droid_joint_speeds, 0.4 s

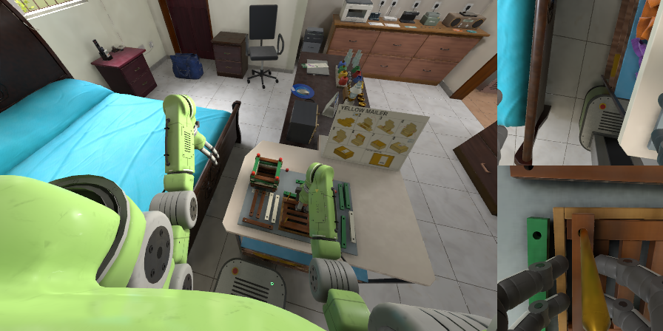R joints -9 -16 54 64 134 128 -40, 468 -134 36, 0 0 -100, -100 -6 0, 20, tips 19 -17 146, 18 19 146, -18 17 146, -18 -17 146. L joints 21 -16 94 37 115 154 -166, 470 347 214, 0 0 -100, 18 -98 0, 126, tips 18 74 147, 18 -74 147, -18 -74 147, -18 74 147. Torso joints 744. Base. Camera 103 21 781, 56 16 -81, 27 -96 0

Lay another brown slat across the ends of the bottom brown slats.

[-0.01, -0.07, 0.23, 0.02, -0.20, 0.30, -0.03, 0.77, 0.000, 0.000, 0.000, 0.000, -0.004, -0.001, 0.000, -0.002, -0.001, 0.000, 0.000, 0.000, 0.00, -0.01, 0.00, 0.00, 0.00, 0.00, 0.00, 0.00, 0.000, 0.000, 0.000, 0.000, 0.000, 0.000, 0.000, 0.000, 0.000, 0.000, 0.000, 0.000, 0.000, 0.000, 0.000, 0.000]
